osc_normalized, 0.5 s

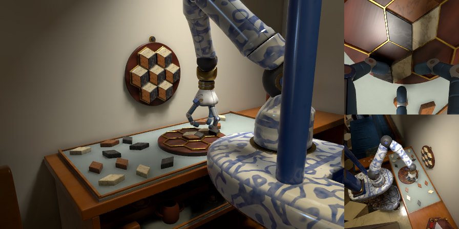R 441 -77 49, 3 0 -100, 100 -6 3, 47, tips 0 -31 133, 27 16 133, -27 16 133. Base. Camera -343 622 374, 79 -55 -25, -58 -82 -3

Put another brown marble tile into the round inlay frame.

[0.049, -0.037, 0.041, 0.000, 0.000, 0.000, 0.33, 0.000, 0.000, 0.000, 0.000, 0.000, 0.000, 0.006, -0.005, -0.006, 0.000, 0.000, 0.000]
